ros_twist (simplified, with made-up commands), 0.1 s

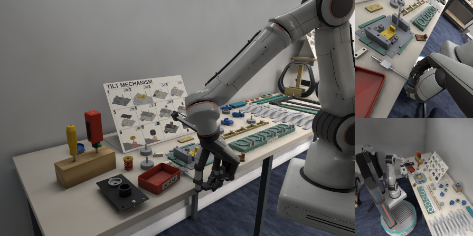R 405 207 10, 12 22 -97, -34 -91 -25, 41, tips 21 35 177, 34 98 178, 9 97 178, -14 57 94, -30 55 84. Base. Camera 134 880 476, 47 -83 -31, -87 -49 1

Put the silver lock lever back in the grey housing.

twist: {linear: {x: 0.000, y: 0.000, z: 0.000}, angular: {x: 0.00, y: 0.00, z: 0.00}}
gripper: {position: 0.040}
thumb: {thumb_x: 0.000, thumb_y: 0.020, thumb_z: 0.000}
index: {index_x: -0.001, index_y: -0.016, index_z: 0.000}
middle: {middle_x: 0.000, middle_y: -0.015, middle_z: 0.000}
ring: {ring_x: 0.000, ring_y: 0.000, ring_z: 0.000}
little: {little_x: 0.000, little_y: 0.000, little_z: 0.000}
cmd_vel: {linear: {x: 0.000, y: 0.000}, angular: {z: 0.00}}
